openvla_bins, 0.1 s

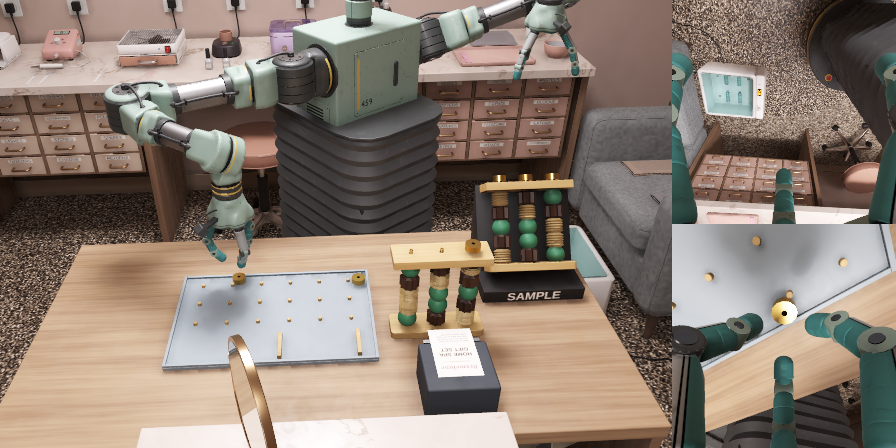R -210 65 1334, 2 84 55, -51 -46 73, 39, tips 0 -28 146, 24 14 147, -24 14 146. L 485 -375 1516, 2 84 55, -78 35 -52, 142, tips 0 82 147, 71 -41 147, -71 -41 147. Base. Camera 859, -2 -84 -54

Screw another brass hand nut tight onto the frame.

128 128 127 127 97 108 70 128 128 128 128 128 128 128 128 128 128 128 128 128 128 128 255 128 128 128 128 128 128 128 128 128 128 128 128
